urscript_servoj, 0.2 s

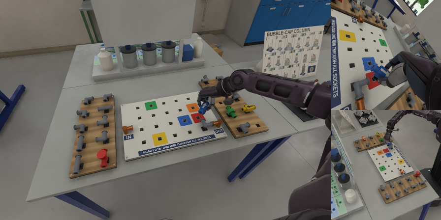R joints 89 68 -105 91 105 -40 -27, 520 -297 103, 0 0 -100, 76 65 0, 12, tips 13 21 105, 13 54 106, 6 37 58, -8 34 51, -18 34 46. Torso joints 646. Base. Head -15 47. Camera 128 -23 569, 66 -17 -74, -25 -97 0
servoj([1.5598, 1.1910, -1.8266, 1.5907, 1.8389, -0.7003, -0.4634])
rq_move(219)
set_thumb([0.013, 0.021, 0.105])
set_index([0.013, 0.054, 0.106])
set_middle([0.006, 0.037, 0.058])
set_ring([-0.008, 0.034, 0.051])
set_little([-0.018, 0.034, 0.046])
set_torso([0.646])
set_base([0.000, 0.000, 0.0000])
set_head([-0.2573, 0.8257])

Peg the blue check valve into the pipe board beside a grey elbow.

servoj([1.5477, 1.1150, -1.8094, 1.5114, 1.9878, -0.7664, -0.7041])
rq_move(255)
set_thumb([0.014, 0.028, 0.104])
set_index([0.014, 0.048, 0.104])
set_middle([0.005, 0.037, 0.058])
set_ring([-0.008, 0.035, 0.051])
set_base([0.000, 0.000, 0.0001])
